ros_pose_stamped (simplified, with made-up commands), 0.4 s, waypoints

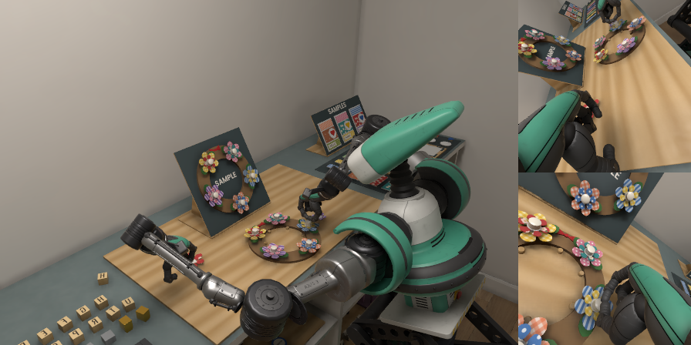R 414 3 51, 0 0 -100, 97 -26 0, 0, tips 17 40 106, 20 51 107, 7 46 60, -10 44 54, -22 43 49. L 483 476 97, 0 -2 -100, -26 97 -2, 29, tips 16 -17 107, 16 -76 107, 7 -44 74, -9 -40 66, -21 -39 59. Base. Camera -261 983 829, 60 -66 -45, -75 -67 -2
right_pose: {position: {x: 0.4142, y: 0.0027, z: 0.0506}, orientation: {x: -0.792, y: -0.610, z: -0.001, w: 0.001}}
right_gripper: {position: 0.0000}
right_thumb: {thumb_x: 0.0168, thumb_y: 0.0398, thumb_z: 0.1057}
right_index: {index_x: 0.0201, index_y: 0.0515, index_z: 0.1074}
right_middle: {middle_x: 0.0065, middle_y: 0.0460, middle_z: 0.0599}
right_ring: {ring_x: -0.0099, ring_y: 0.0437, ring_z: 0.0540}
right_little: {little_x: -0.0225, little_y: 0.0425, little_z: 0.0490}
left_pose: {position: {x: 0.4827, y: 0.4759, z: 0.0965}, orientation: {x: -0.129, y: 0.992, z: -0.009, w: 0.000}}
left_gripper: {position: 0.0286}
left_thumb: {thumb_x: 0.0158, thumb_y: -0.0166, thumb_z: 0.1067}
left_index: {index_x: 0.0165, index_y: -0.0765, index_z: 0.1074}
left_middle: {middle_x: 0.0065, middle_y: -0.0439, middle_z: 0.0738}
left_ring: {ring_x: -0.0095, ring_y: -0.0401, ring_z: 0.0658}
left_little: {little_x: -0.0213, little_y: -0.0395, little_z: 0.0594}
base: {forward: 0.0000, left: 0.0000, turn_left: 0.000}

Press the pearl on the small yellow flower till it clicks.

right_pose: {position: {x: 0.4144, y: 0.0026, z: 0.0407}, orientation: {x: -0.792, y: -0.610, z: 0.000, w: 0.002}}
right_thumb: {thumb_x: 0.0191, thumb_y: 0.0513, thumb_z: 0.0973}
right_index: {index_x: 0.0223, index_y: 0.0410, index_z: 0.0993}
right_middle: {middle_x: 0.0065, middle_y: 0.0438, middle_z: 0.0673}
right_ring: {ring_x: -0.0099, ring_y: 0.0417, ring_z: 0.0591}
right_little: {little_x: -0.0210, little_y: 0.0407, little_z: 0.0546}
left_pose: {position: {x: 0.4826, y: 0.4758, z: 0.0958}, orientation: {x: -0.129, y: 0.992, z: -0.009, w: 0.000}}
left_gripper: {position: 0.0282}
left_thumb: {thumb_x: 0.0153, thumb_y: -0.0162, thumb_z: 0.1065}
left_index: {index_x: 0.0165, index_y: -0.0766, index_z: 0.1074}
left_middle: {middle_x: 0.0066, middle_y: -0.0439, middle_z: 0.0730}
left_ring: {ring_x: -0.0095, ring_y: -0.0400, ring_z: 0.0658}
left_little: {little_x: -0.0211, little_y: -0.0395, little_z: 0.0595}
base: {forward: 0.0001, left: 0.0000, turn_left: 0.000}
